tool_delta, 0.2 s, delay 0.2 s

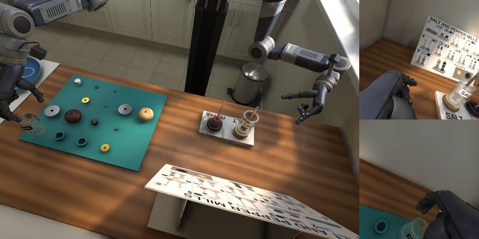R -424 469 348, 5 100 -2, -48 1 -88, 66, tips 15 6 124, 24 87 125, 6 87 125, -10 40 66, -22 39 59. L 456 512 429, -86 50 -10, -11 0 99, 72, tips 15 12 123, 15 -106 124, 6 -44 74, -10 -40 66, -22 -39 59. Base. Camera 1463, 6 82 57, 100 -7 0

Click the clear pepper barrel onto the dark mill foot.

R464521524499500500499t500500500i500500500m500500500r500500500l500500500 L500500500500500500499t500500500i500500500m500500500r500500500l500500501 B500500500
